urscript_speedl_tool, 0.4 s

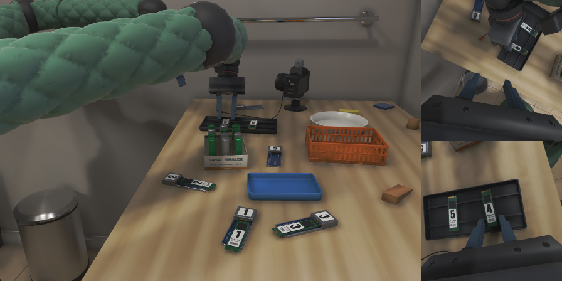R 43 337 1046, -5 90 -42, -99 0 11, 32. L -96 228 1082, 34 94 4, 11 0 -99, 53. Base. Camera 359, -1 37 93, 100 2 0

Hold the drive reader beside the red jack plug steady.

speedl(in_tool([0.001, 0.000, -0.001, 0.00, 0.01, 0.00]), a=5) # right
rq_move(255) # right
speedl(in_tool([0.000, 0.000, 0.000, 0.00, 0.00, 0.00]), a=5) # left
rq_move(132) # left
set_base([0.000, 0.000, 0.000])
